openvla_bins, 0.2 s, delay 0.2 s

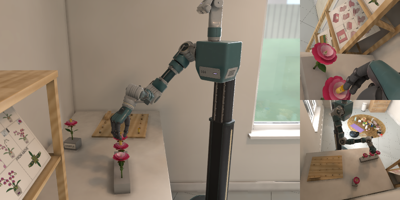R -135 172 1298, -1 96 27, -66 20 -72, 20, tips 15 29 125, 23 64 125, 6 65 125, -10 40 66, -21 39 60. Base. Camera 727, 0 -96 -28

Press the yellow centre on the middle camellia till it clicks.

128 130 129 128 128 128 54 128 128 128 128 128 128 128 128 128 128 128 128 128 128 128 128 128 128
